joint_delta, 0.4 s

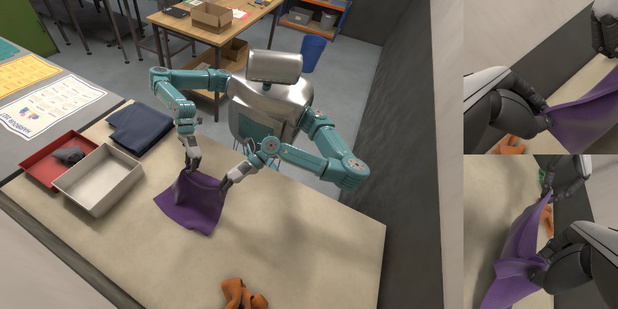R joints 120 39 -87 107 82 -57 0, 587 -76 977, 37 -8 -92, 38 92 7, 2, tips 17 41 123, 20 58 125, 4 59 125. L joints 117 45 -88 125 45 -68 82, 586 95 986, 37 -21 -91, -90 15 -40, 0, tips 16 -41 123, 20 -56 125, 5 -55 124. Torso joints 155. Base. Camera 923 282 1684, -55 -29 -79, -54 84 7

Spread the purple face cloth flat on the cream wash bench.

R475522492554481508540498t500513495i500489496m501494497 L484501479549479459539500t501484494i500512495m500504498 T502 B500500500
